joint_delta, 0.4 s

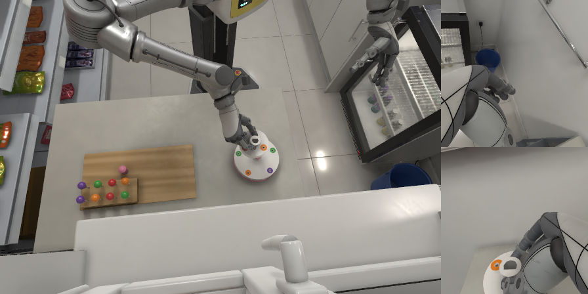R joints 102 100 -112 130 -145 47 -35, 567 -377 212, 53 44 -72, 64 -77 0, 15, tips 15 29 134, 16 72 135, 7 49 68, -11 47 60. L joints 84 43 -50 99 -117 90 -40, 652 -11 340, 30 -69 -66, -60 -67 44, 104, tips 9 10 133, 25 -112 135, 6 -113 135, -11 -113 131. Torso joints 711. Base. Camera 727 -667 950, -27 24 -93, 63 78 2

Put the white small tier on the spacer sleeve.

R471448509469473451509485t501518495i503483495m500500500r500499500 L500500500501500501501500 B500500500
